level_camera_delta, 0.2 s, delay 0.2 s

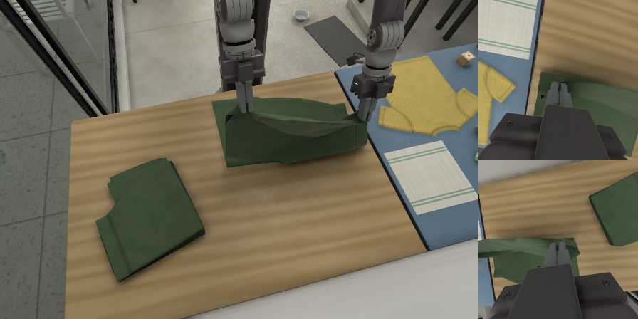R 13 550 424, 11 89 -44, -97 0 -24, 5. L 360 665 477, 8 93 -35, -97 0 -24, 5. Base. Camera 841, -1 89 45, 100 1 0

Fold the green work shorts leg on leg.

R489515542489501497502 L495509523490500498499 B500500500
